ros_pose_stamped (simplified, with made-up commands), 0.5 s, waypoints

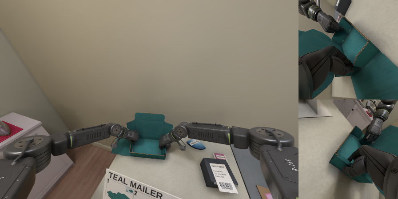R 476 -138 845, -2 -8 -100, 23 97 -8, 3, tips 14 29 103, 14 51 104, 5 38 53, -8 36 47, -18 35 43. L 554 51 841, 31 -2 -95, 9 100 1, 0, tips 11 -30 105, 17 -40 105, 1 -42 105, -11 -42 103, -25 -42 93. Base. Camera 139 -9 1450, 83 -8 -55, -10 -100 0
right_pose: {position: {x: 0.4765, y: -0.1376, z: 0.8449}, orientation: {x: -0.117, y: -0.992, z: 0.041, w: 0.005}}
right_gripper: {position: 0.0032}
right_thumb: {thumb_x: 0.0138, thumb_y: 0.0287, thumb_z: 0.1034}
right_index: {index_x: 0.0138, index_y: 0.0508, index_z: 0.1036}
right_middle: {middle_x: 0.0055, middle_y: 0.0381, middle_z: 0.0531}
right_ring: {ring_x: -0.0083, ring_y: 0.0364, ring_z: 0.0471}
right_little: {little_x: -0.0184, little_y: 0.0354, little_z: 0.0427}
left_pose: {position: {x: 0.5541, y: 0.0514, z: 0.8414}, orientation: {x: 0.046, y: 0.987, z: -0.004, w: 0.157}}
left_gripper: {position: 0.0000}
left_thumb: {thumb_x: 0.0113, thumb_y: -0.0297, thumb_z: 0.1047}
left_index: {index_x: 0.0173, index_y: -0.0403, index_z: 0.1048}
left_middle: {middle_x: 0.0015, middle_y: -0.0417, middle_z: 0.1051}
left_ring: {ring_x: -0.0112, ring_y: -0.0420, ring_z: 0.1031}
left_little: {little_x: -0.0252, little_y: -0.0425, little_z: 0.0927}
base: {forward: 0.0000, left: 0.0000, turn_left: 0.000}

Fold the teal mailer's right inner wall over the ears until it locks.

right_pose: {position: {x: 0.4772, y: -0.1399, z: 0.8400}, orientation: {x: -0.117, y: -0.992, z: 0.045, w: 0.006}}
right_gripper: {position: 0.0001}
right_thumb: {thumb_x: 0.0172, thumb_y: 0.0579, thumb_z: 0.0885}
right_index: {index_x: 0.0187, index_y: 0.0233, index_z: 0.0890}
right_middle: {middle_x: 0.0055, middle_y: 0.0381, middle_z: 0.0533}
right_ring: {ring_x: -0.0084, ring_y: 0.0357, ring_z: 0.0466}
right_little: {little_x: -0.0178, little_y: 0.0345, little_z: 0.0428}
left_pose: {position: {x: 0.5406, y: 0.0655, z: 0.8430}, orientation: {x: 0.043, y: 0.987, z: -0.005, w: 0.153}}
left_gripper: {position: 0.0154}
left_thumb: {thumb_x: 0.0124, thumb_y: -0.0215, thumb_z: 0.1037}
left_index: {index_x: 0.0174, index_y: -0.0527, index_z: 0.1049}
left_middle: {middle_x: 0.0010, middle_y: -0.0528, middle_z: 0.1047}
left_ring: {ring_x: -0.0113, ring_y: -0.0529, ring_z: 0.1024}
left_little: {little_x: -0.0239, little_y: -0.0559, little_z: 0.0915}
